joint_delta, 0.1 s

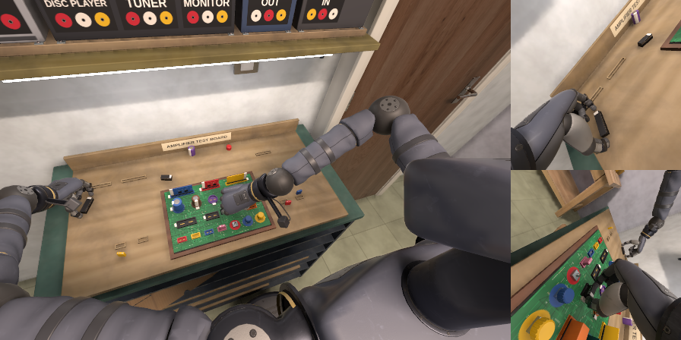R joints 97 8 -120 108 41 -30 29, 438 126 52, 43 4 -90, -10 100 0, 9, tips 17 30 124, 15 61 125, 7 45 62, -10 43 56, -22 42 51. L joints 88 67 -116 58 138 -38 -55, 589 543 35, 3 -1 -100, -93 38 -3, 41, tips 15 -8 124, 15 -85 125, 6 -43 74, -10 -41 66, -21 -40 59. Torso joints 716. Camera 78 252 739, 55 -29 -78, -34 -93 11

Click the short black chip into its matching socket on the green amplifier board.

R499502500502499499500491t499513496i502487495m500500500r500500500l500500500 L500500500500500500500499t500500500i500500500m500500500r500500500l499500500
